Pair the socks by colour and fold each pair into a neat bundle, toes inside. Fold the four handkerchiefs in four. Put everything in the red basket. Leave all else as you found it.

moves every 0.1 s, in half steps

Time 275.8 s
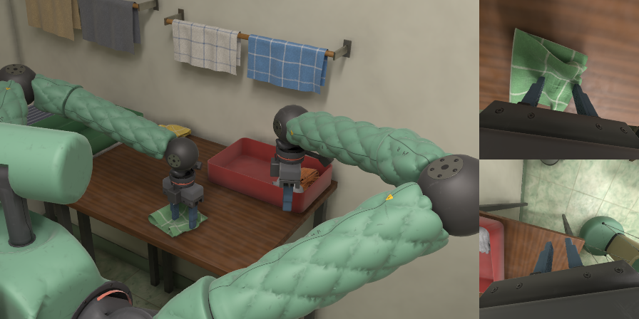C529 R527689524500600500494500400025e575607410 L460728559499600501579501439055e344641595

R507512485510490500500 L497470500500506500500
R510518476517484500500 L497456500500508500500
R514522472523480501500 L497452500500512500500
R512522476524480502500 L497464502500518500500
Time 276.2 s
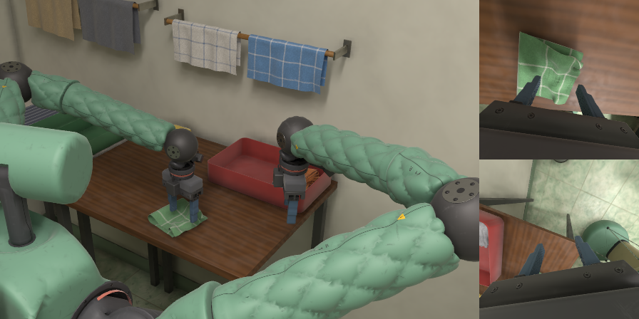C529 R529693520499599511505511401060e579614400 L460720559500600501576501434070e342639594

R510520483524482505500e524552448 L494480505500526500500e494500499
R505518489525484507500e521552450 L490490510500530500500e493504500
R503516490526484508500e522556449 L488492511500532500500e491508501
R502514489526484508500 L485494511500534500500e485512503
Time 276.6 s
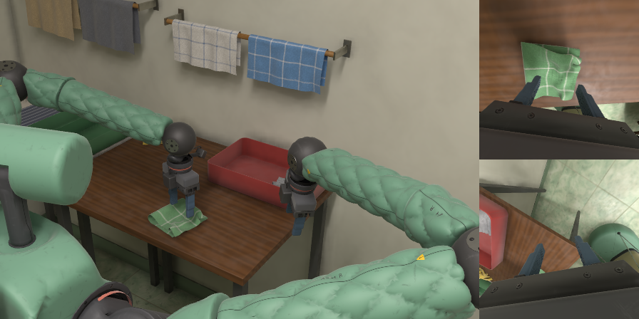C529 R531697518492596527516528405060e584625387 L459718561500600500561501421070e339639593

R503512490525484507500 L484494512500534500500
R501512492525484507500 L481494514500534500500
R501510494524484510500 L479494515500532500500
R499510496524484510500 L479496515500532500500
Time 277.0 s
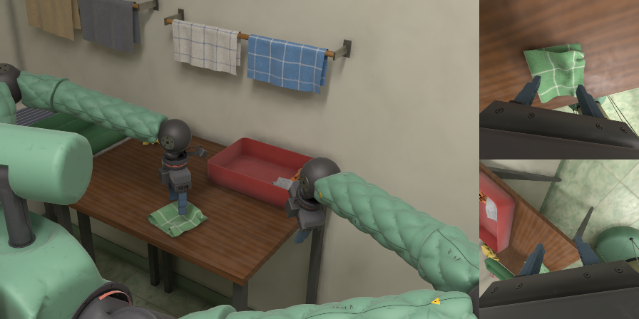C529 R532700516484590541524544413060e587638376 L456717563500600500542500409070e334641593

R499508496525484507500 L479496515500532500500
R501510494525484507500 L477494516500534500500e482510498
R501510494526484508500 L477496516500534500500e482508498
R499510496524486510500 L480496517500532500500
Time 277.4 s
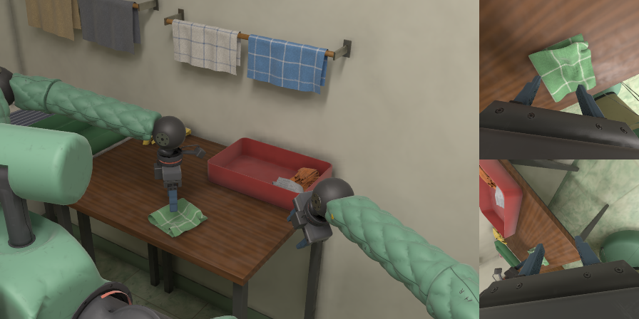C529 R533703515472579555530561427060e588649366 L451716567500600500517500401070e329643593

R499512496526486508500 L480498517500532500500
R498514497526484508500 L480498517500534500500
R499516496524482510500 L481498514500534500500
R499516496522482514500 L482498513500532500500
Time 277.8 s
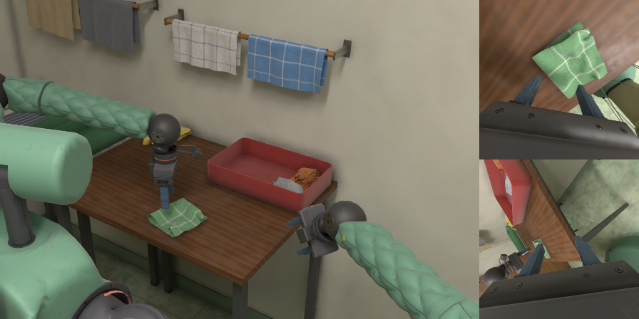C529 R533706515461566564533575443060e588659358 L448716571500600500493500400070e324645592

R499518496522482516500 L482498513500530500500e489506498
R499520496520482518500 L483500515500530500500
R501522494518482519500 L482500516500530500500
R500524493518482519500 L482504516500532500500
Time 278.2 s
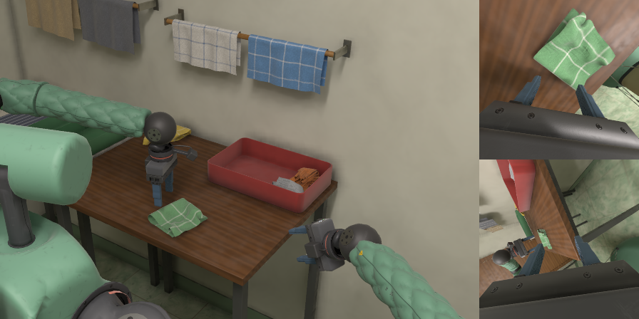C529 R533711514445551566530586459060e587668354 L444717574500600500471500404070e320647591

R500524493520482518500 L485506516502530499500
R498524494520482518500 L485506513502530499500
R499522496518482519500 L485506513500528500500
R496516498515486514500e508532519 L487506509500520500500
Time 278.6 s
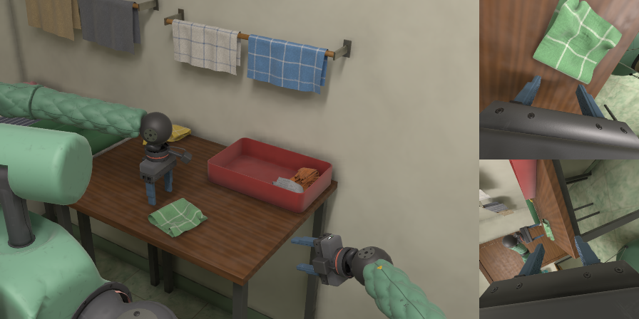C529 R534716512431534564522594474060e588675354 L442718577500600501451501413070e317650591

R494508499509492509500e505536514 L492504506500512500500e503500500
R494502499505494504500e503540510 L496500501500508500500e508496501
R498502497504496502500e500540507 L497498500500506500500
R499504496504498502500e499538506 L496502501500506500500
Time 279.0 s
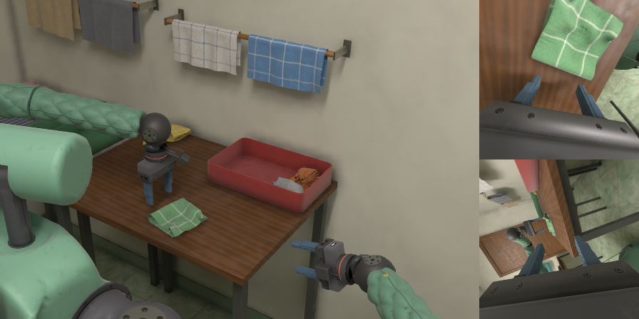C529 R534718512427527562519596480060e588682354 L441719577500600500445500416070e316650591

R499502498505498504500e499540506 L497500502500506500500
R497502500504496505500e500544510 L497500502500506500500
R494504499502494503500e500548510 L497500502500504500500
R496502498504496502500e497546507 L496500501500504500500
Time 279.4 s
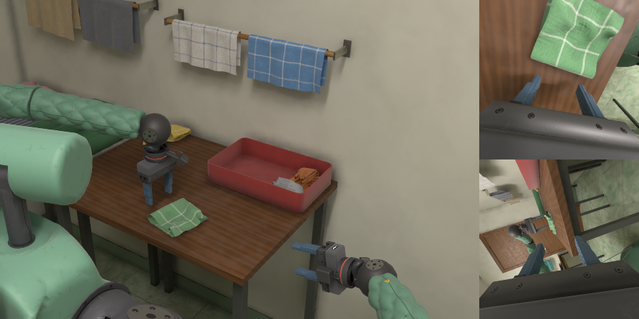C529 R534719512424524561517597483060e587690354 L441720578500600500442500419070e316650591

R499502498505498504500e496546505 L496502501500506500500
R500502497505498504500e495548506 L496500501500508500500
R499504498504494505500e494558509 L494502502500508500500
R496506498505494506500e491568511 L496502501500508500500
